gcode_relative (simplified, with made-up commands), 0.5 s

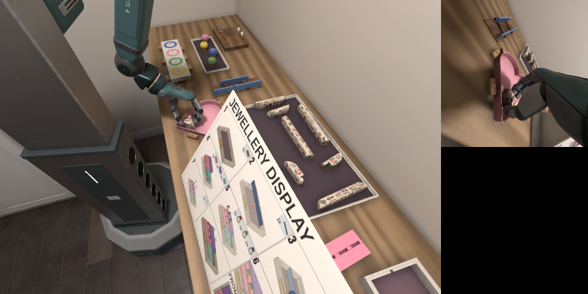R -36 -339 889, -34 -9 -94, 15 -99 4, 27, tips 15 25 124, 21 67 125, 4 68 125. Base. Camera -534 -425 1396, 60 -2 -80, -7 -100 -2

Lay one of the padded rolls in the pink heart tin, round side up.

G91 G1 X-0.1 Y-0.2 Z-2.3 A0.0 B0.0 C0.0 S12.2
M100 (thumb) -0.4 -3.4 0.5
M100 (index) 0.2 1.7 -0.3
